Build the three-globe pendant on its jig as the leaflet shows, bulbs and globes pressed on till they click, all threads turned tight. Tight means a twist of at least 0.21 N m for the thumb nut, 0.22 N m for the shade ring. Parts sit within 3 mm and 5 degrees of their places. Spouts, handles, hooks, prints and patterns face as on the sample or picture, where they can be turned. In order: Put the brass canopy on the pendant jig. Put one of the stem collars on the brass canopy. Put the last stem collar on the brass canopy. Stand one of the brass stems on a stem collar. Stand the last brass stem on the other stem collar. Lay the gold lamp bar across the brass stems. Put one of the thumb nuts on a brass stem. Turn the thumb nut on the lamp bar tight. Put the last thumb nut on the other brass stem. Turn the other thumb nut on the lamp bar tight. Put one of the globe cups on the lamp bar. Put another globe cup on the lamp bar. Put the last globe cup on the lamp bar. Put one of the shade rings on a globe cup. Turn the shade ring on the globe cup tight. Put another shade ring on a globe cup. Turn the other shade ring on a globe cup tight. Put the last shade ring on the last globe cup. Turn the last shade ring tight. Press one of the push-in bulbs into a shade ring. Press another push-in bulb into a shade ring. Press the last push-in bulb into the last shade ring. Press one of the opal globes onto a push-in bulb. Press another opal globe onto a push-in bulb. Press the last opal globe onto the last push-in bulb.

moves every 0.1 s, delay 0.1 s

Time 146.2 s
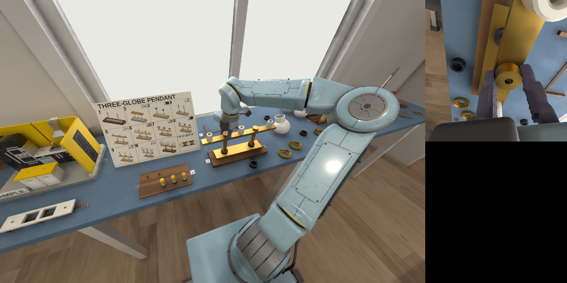C544 R517607364500600499431501572027e583546317

R499500500500505500500
R498500499500517500500
R497500498500530500500
R495500498500542500500e492491494
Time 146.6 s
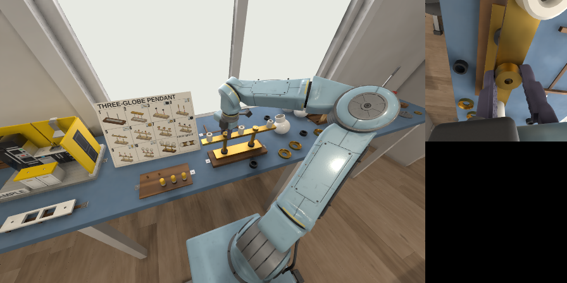C544 R516607364500600499444501583027e581544316

R494500499500549500500
R494500500500550500500
R494500501500550500500e484487491
R494500502500551500500e483488492
